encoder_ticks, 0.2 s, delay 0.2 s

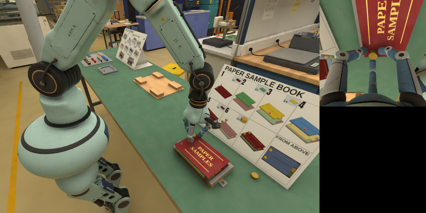R joints 36 33 107 6 35 165, 387 -284 66, 0 0 -100, -90 43 0, 31, tips 0 -24 147, 20 12 146, -21 11 146. Torso joints 306. Base. Camera 66 -624 527, 37 73 -58, 88 -47 -2
2452,2427,3264,2112,2450,3928,31,0,-24,147,20,12,146,-21,11,146,306,0,0,2048

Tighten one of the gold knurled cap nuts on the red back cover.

2456,2424,3266,2125,2450,3394,31,0,-24,147,20,12,146,-21,12,146,307,0,0,2048
